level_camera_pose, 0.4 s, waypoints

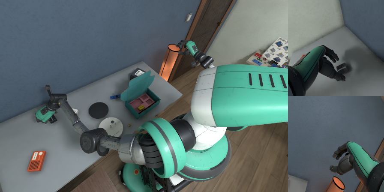R 324 500 861, -51 56 65, -35 -83 44, 28, tips 14 16 124, 21 58 125, 4 59 125, -10 40 66, -21 39 60. L -487 837 430, -17 97 20, 74 -1 67, 54, tips 16 5 125, 21 -63 125, 4 -63 126, -10 -40 67, -21 -38 61. Base. Camera 904, 12 78 62, 99 -15 0
R581625465449556565465417544028t500500500i500500500m500500500r500500500l500500500 L378709358483597520574499567054t500500500i500500500m500500500r500500500l500500500 B500500500

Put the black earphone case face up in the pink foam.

L377720358483597519573499568054t500500499m500499500
